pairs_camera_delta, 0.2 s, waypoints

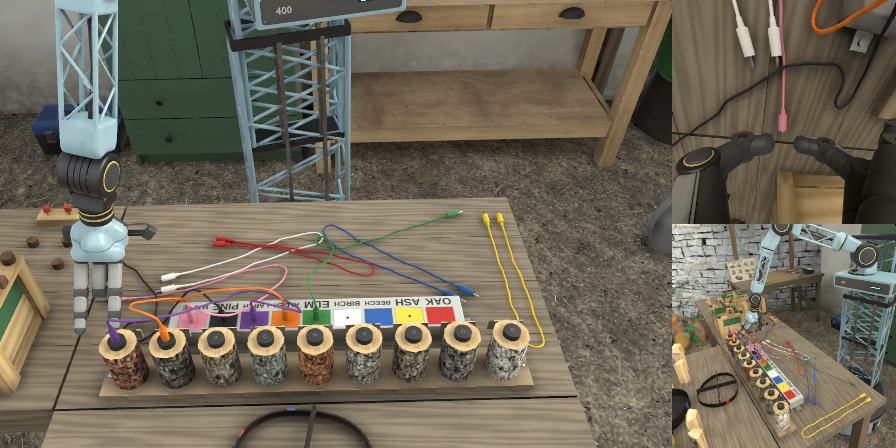R -463 126 1188, -12 78 61, 14 62 -77, 22, tips 0 -23 158, 30 125 157, 0 22 160, -30 122 159. Camera 1751, -1 -73 -69

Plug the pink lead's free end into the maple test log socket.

position x=+3 y=+16 z=+13 rotation rx=+0.0 ry=-0.4 rz=-0.4 grip=-1 thumb thumb_x=+0 thumb_y=+0 thumb_z=+0 index index_x=+0 index_y=+0 index_z=+0 middle middle_x=+0 middle_y=+0 middle_z=+0 ring ring_x=+0 ring_y=+4 ring_z=-4
